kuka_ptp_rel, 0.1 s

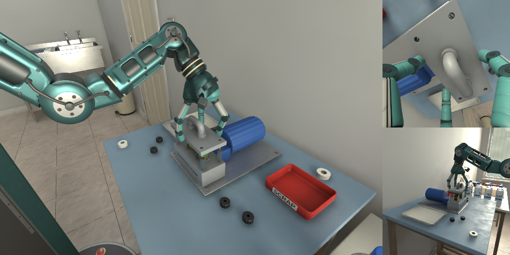R joints -50 31 85 -34 -92 -128, 444 339 138, 0 0 -100, -99 17 0, 92, tips 0 -48 152, 58 34 153, -41 24 152. Torso joints 781. Base. Camera 591 -113 435, -32 79 -52, 94 33 -6

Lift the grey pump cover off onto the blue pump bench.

PTP_REL {A1 1.44, A2 -0.35, A3 3.32, A4 0.67, A5 -1.60, A6 -3.04}
GRIP(76.2)
